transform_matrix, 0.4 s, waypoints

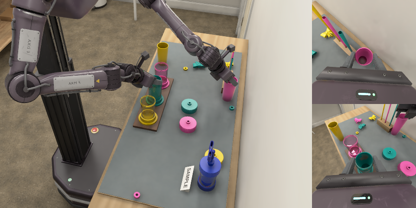R 364 -9 952, 37 68 -64, 88 -48 0, 55. L 681 101 927, 50 40 -77, 63 -78 0, 54. Base. Camera 614 -995 1823, -17 69 -71, 97 24 1
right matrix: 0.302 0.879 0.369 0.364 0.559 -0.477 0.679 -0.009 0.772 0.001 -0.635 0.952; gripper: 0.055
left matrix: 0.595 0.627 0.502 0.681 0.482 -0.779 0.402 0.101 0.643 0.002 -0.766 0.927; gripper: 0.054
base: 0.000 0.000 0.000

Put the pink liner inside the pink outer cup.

right matrix: 0.311 0.877 0.366 0.364 0.563 -0.481 0.672 -0.009 0.766 -0.003 -0.643 0.947; gripper: 0.045
left matrix: 0.601 0.623 0.501 0.681 0.480 -0.782 0.397 0.101 0.639 0.002 -0.770 0.927; gripper: 0.045
base: 0.000 0.001 0.001
